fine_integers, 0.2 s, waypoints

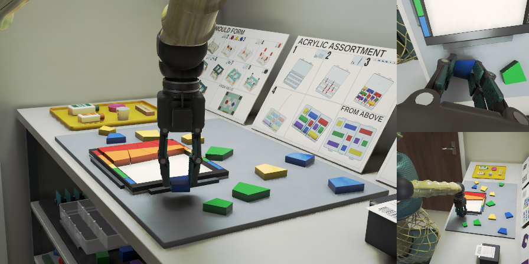R 550 -255 914, 1 0 -100, 80 -60 0, 36. Base. Camera -28 -915 1236, 66 70 -27, 73 -68 3
55006,-25504,91396,28076,14074,108,3597,0,0,0

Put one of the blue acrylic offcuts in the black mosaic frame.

54977,-24329,93374,29033,11991,24,2681,5,3,0
